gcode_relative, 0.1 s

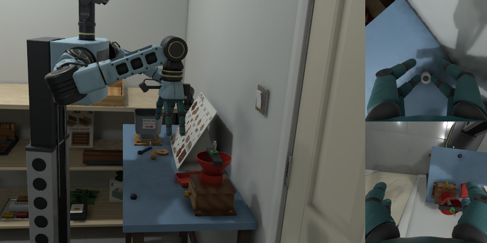R 419 -445 335, 0 0 -100, -30 95 0, 112, tips 19 -79 123, 19 79 123, -19 79 123, -19 -79 123. L 477 590 30, 16 30 -94, 88 -47 0, 37, tips 19 27 131, 19 -26 131, -19 -17 130, -19 16 130. Base. Camera 491 -1543 653, -3 96 -27, 100 5 6

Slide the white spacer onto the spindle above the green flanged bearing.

T2 G91 G1 X-0.2 Y-0.4 Z21.7 A0.0 B0.0 C-2.0 S37.2
